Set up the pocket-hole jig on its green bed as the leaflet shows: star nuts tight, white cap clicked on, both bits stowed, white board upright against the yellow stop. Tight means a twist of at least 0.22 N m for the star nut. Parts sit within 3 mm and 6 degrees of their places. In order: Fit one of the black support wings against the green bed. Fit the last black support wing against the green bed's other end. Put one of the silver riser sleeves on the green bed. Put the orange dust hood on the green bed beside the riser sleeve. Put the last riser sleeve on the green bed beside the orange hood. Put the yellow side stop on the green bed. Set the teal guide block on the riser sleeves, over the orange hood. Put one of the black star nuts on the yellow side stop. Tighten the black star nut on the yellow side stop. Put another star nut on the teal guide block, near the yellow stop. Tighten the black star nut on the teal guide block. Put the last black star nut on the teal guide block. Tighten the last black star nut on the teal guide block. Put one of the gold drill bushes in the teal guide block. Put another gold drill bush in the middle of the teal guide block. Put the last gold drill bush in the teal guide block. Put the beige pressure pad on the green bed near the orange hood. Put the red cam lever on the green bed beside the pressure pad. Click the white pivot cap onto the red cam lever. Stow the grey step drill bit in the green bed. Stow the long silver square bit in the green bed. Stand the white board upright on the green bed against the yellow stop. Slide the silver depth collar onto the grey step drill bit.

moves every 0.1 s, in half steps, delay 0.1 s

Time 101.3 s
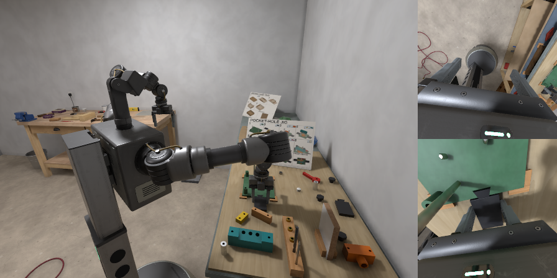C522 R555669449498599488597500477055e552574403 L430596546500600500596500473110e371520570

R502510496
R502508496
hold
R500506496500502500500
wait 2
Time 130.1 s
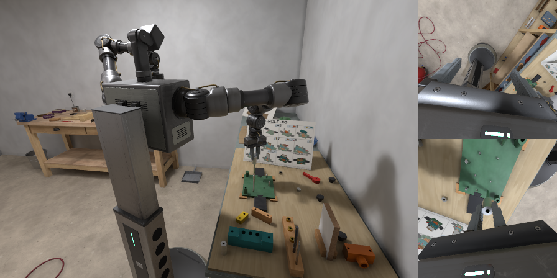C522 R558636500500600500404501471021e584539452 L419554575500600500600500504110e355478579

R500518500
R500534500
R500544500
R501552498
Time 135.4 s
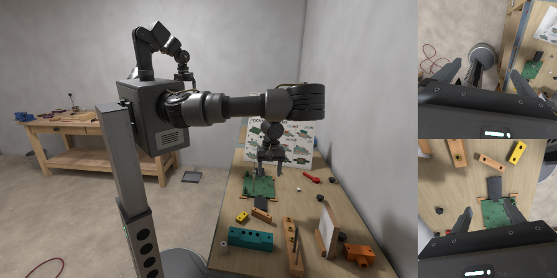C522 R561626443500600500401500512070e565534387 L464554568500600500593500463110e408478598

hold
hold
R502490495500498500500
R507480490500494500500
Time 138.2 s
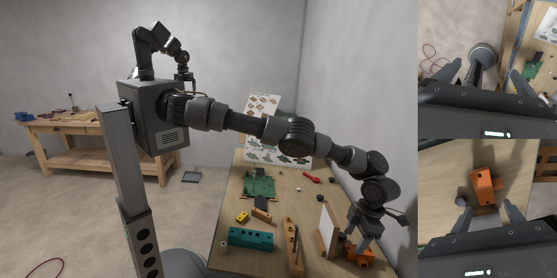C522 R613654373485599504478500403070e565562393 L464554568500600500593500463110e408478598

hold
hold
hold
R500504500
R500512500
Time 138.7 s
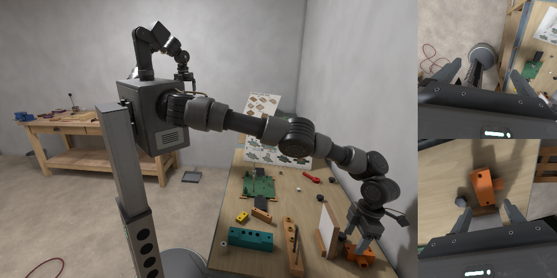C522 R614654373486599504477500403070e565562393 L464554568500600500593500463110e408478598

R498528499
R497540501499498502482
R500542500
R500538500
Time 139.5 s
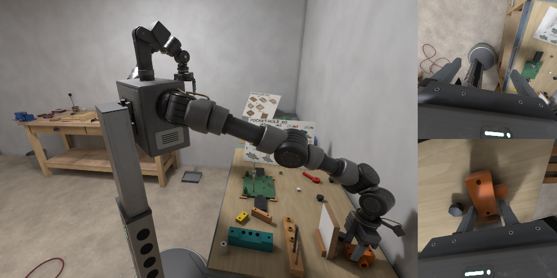C522 R613664373485599503478500402052e563573397 L464554568500600500593500463110e408478598

hold
R500500500501500498460
R500500500501500498460
R500500500500500500460
R500500500498500499490
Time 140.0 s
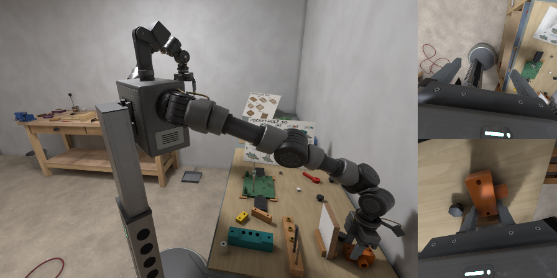C522 R613664373485599503478500402040e563572396 L464554568500600500593500463110e408478598

R500500500500500500490
R500500500500500500490
hold
hold
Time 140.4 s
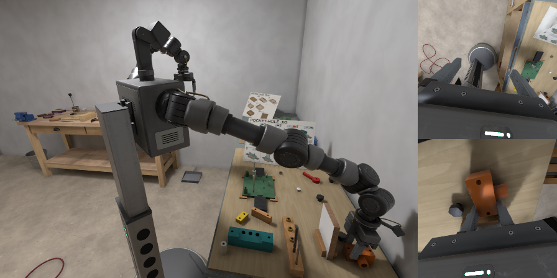C522 R613664373485599503478500402040e563573396 L464554568500600500593500463110e408478598

hold
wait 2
R500490500
R500476500
R500444500
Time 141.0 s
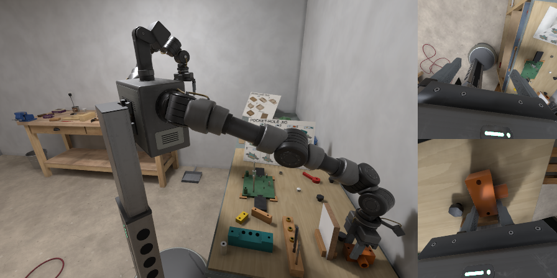C522 R614661373486599503478500402040e563571396 L464554568500600500593500463110e408478598

R499416502
R498392505500502500500
R498384514500504500500
R498382539500512500500
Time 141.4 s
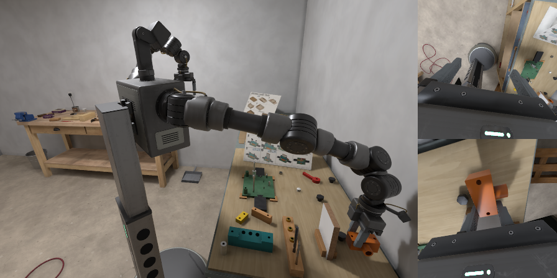C522 R614645374487599503477500403040e565553389 L464554568500600500593500463110e408478598

R500384568499520502500
R500382607497532501500
R499382638498542499500e493416490
R492382657497548497500e494412499
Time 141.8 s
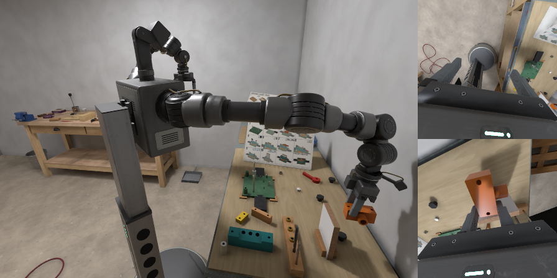C522 R614620395488599505456499410040e564537384 L464554568500600500593500463110e408478598

R484386660499552497500e497414516
R472408659499552497500e498424523
R465434655501554498500e502446529
R455466648500554500500e505472528
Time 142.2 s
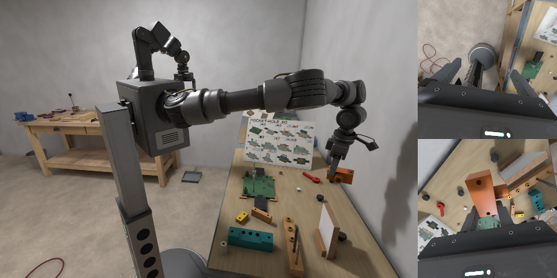C522 R610606421492599506432499427040e563523387 L464554568500600500593500463110e408478598

R450486644503554499500e507484532
R439498639503552499500e508488535
R429502637503552499500e510494540
R418510632502554501500e514504546
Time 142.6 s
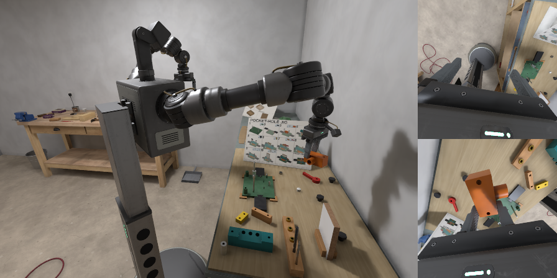C522 R597604450496600509410501457040e565520394 L464554568500600500593500463110e408478598

R410526626504554502500e517516549
R403556623504554502500e521534560
R394584617504552500500e523552570
R389606608504550502500
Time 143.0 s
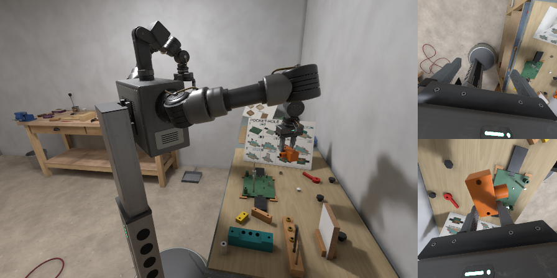C522 R582613469500599511401501487040e568526405 L464554568500600500593500463110e408478598

R390614597505546502500
R397618583505542502500
R408618568506536501500
R430612547504526500500
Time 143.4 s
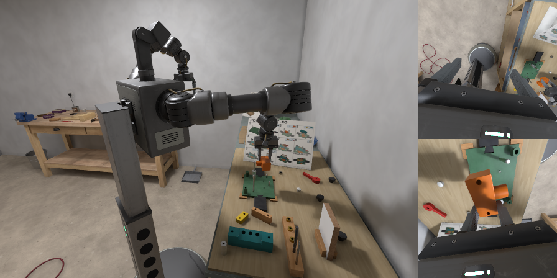C522 R561637487503599514401501516040e571541421 L464554568500600500593500463110e408478598

R448606531502518501500
R470588517502510501500
R483568508
R495540502
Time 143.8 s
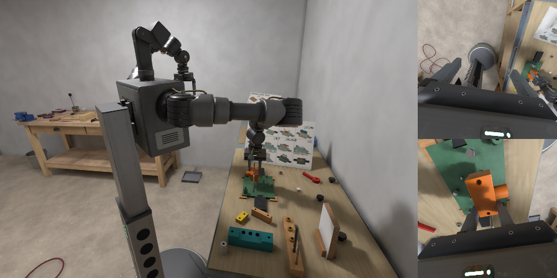C522 R556652490503599514402500522040e570554428 L464554568500600500593500463110e408478598

R498520499
hold
R498502499
R500500500
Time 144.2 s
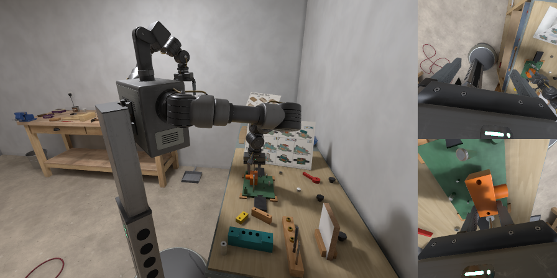C522 R556654490503599514402500522040e569556428 L464554568500600500593500463110e408478598

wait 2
R500502500500502500500
R500506500
R502510501
R502512501
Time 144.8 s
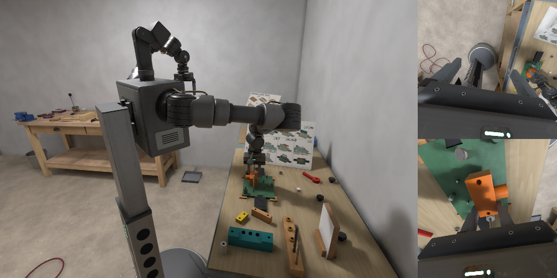C522 R556655490504599514403500523040e569557428 L464554568500600500593500463110e408478598

R502512501
R500510500
R500508500e500502500
R498508499e500502500
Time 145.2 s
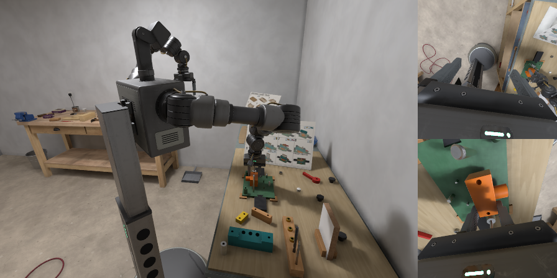C522 R556657490503599514403500523040e569559429 L464554568500600500593500463110e408478598

R500510500e500502500
R500510500e499504502
R500510500e499504502
R500510500
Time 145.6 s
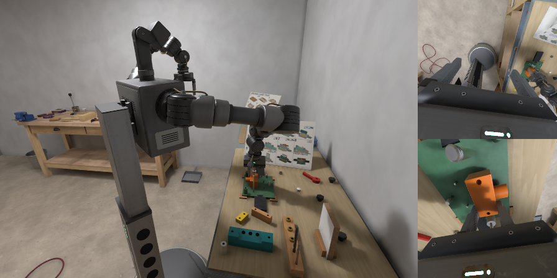C522 R556659490504599514403500523040e569559429 L464554568500600500593500463110e408478598

R500510500
hold
hold
hold
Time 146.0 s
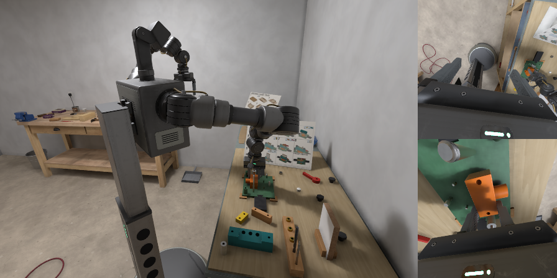C522 R556660490504599515403500523040e569560429 L464554568500600500593500463110e408478598

R499502497500500500514
hold
hold
R500500500
R500496500
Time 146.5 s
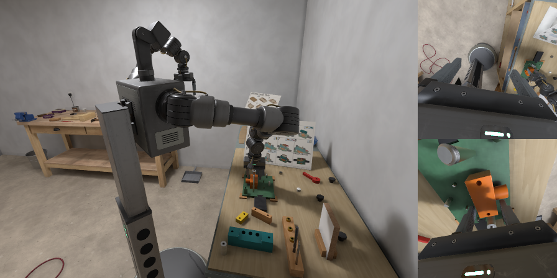C522 R556661490504599514403500523054e569560429 L464554568500600500593500463110e408478598

R501486498
R500464496
R501422487499502502500
R501386478497502501500e512420473
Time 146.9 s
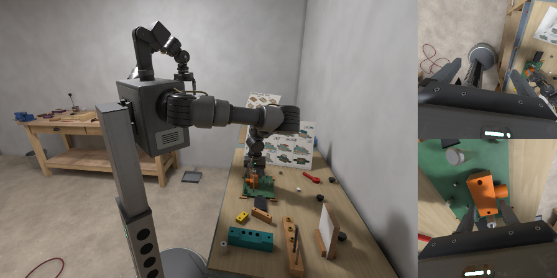C522 R556656489504599514403500523054e570556427 L464554568500600500593500463110e408478598

R502368470495502502500e511404472
R501380470e504412471
R501408474495500502500e502432477
R500442480
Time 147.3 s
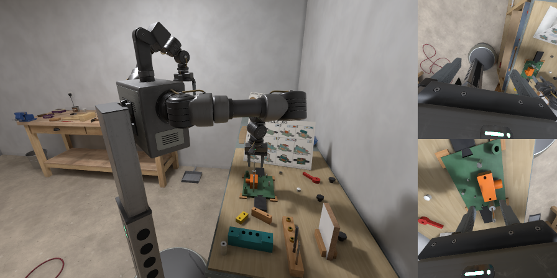C522 R556632483503599512403500524054e571540421 L464554568500600500593500463110e408478598

R501472487
R501490494
R501494498
hold
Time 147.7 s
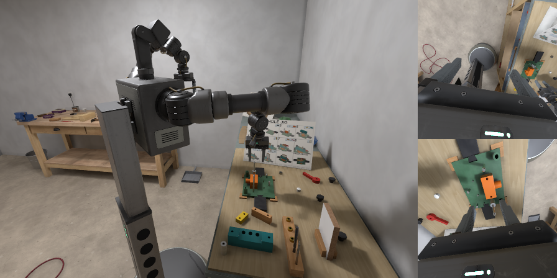C522 R557628482502599511403500524054e571537420 L464554568500600500593500463110e408477599

hold
hold
hold
B497500495
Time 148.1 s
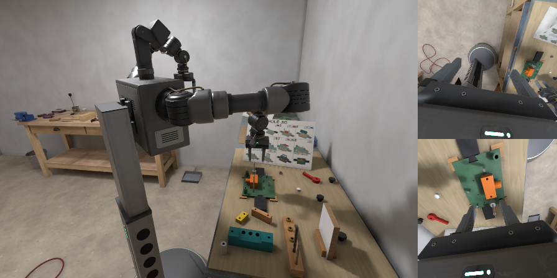C522 R556628482502599511403500524054e571537420 L464554568500600500593500463110e408477599

B491500483
B483500467
B476501453
R496496489 L496496489 B469502441
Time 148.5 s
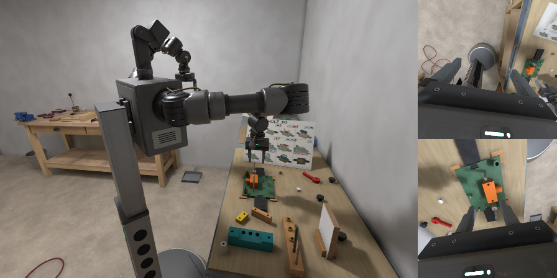C522 R554628472503599510405500530054e562537405 L467554564500600500591500458110e414477596

B464502432
R498498495500502500500 L500498496 B462502427
B461503425
B462503426
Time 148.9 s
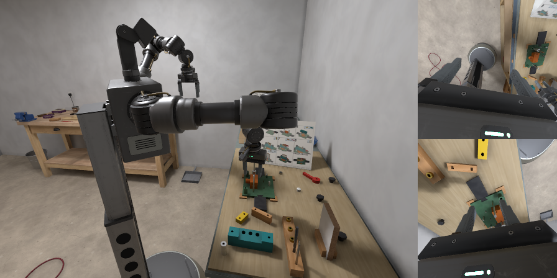C522 R539628438505599510413500549054e533537371 L473554546500600500580500441110e428477588

B464502433
B469502442
B476501454
R503502503 L502502505 B483501467
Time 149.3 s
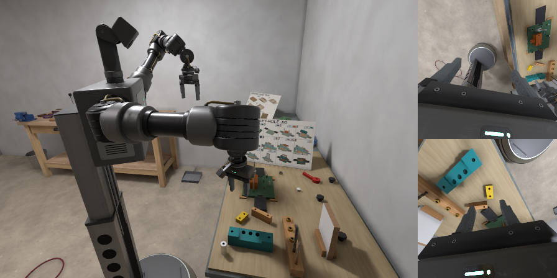C522 R520628411507599509423500564054e504537347 L474554529501600500568500427110e439477580

R504502506 B492500485
R507502508 L503504508
R506502507500498500500 L504502506
hold
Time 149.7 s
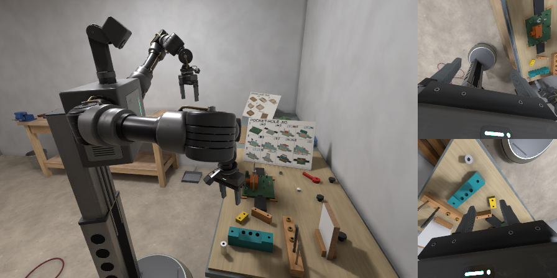C522 R516628406507599509426500567054e499537345 L474554526500600500565500424110e439477579

hold
L495498496
hold
hold
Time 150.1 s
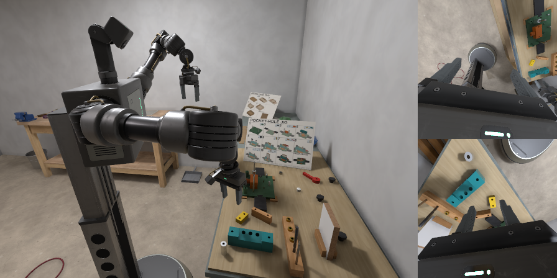C522 R515628406507599509425500567054e499537345 L474554525501600500565500424110e439477579

hold
hold
hold
hold
